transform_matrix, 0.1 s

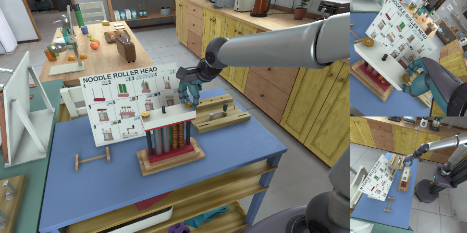R 532 123 240, -1 -1 -100, 98 21 -2, 35, tips 15 24 124, 23 77 125, 6 70 125, -10 40 65, -21 39 59. Base. Camera -17 361 645, 75 -25 -61, -34 -94 -3
matrix: -0.211 0.977 -0.015 0.532 0.977 0.211 -0.012 0.123 -0.008 -0.017 -1.000 0.240; gripper: 0.035; thumb: 0.015 0.024 0.124; index: 0.023 0.077 0.125; middle: 0.006 0.070 0.125; ring: -0.010 0.040 0.065; little: -0.021 0.039 0.059
base: 0.000 0.000 0.000

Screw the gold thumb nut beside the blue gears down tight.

matrix: -0.516 0.856 -0.011 0.534 0.856 0.516 -0.006 0.126 0.000 -0.013 -1.000 0.240; gripper: 0.036; thumb: 0.015 0.021 0.125; index: 0.024 0.071 0.126; middle: 0.006 0.073 0.125; ring: -0.010 0.041 0.066
base: 0.000 0.000 0.001
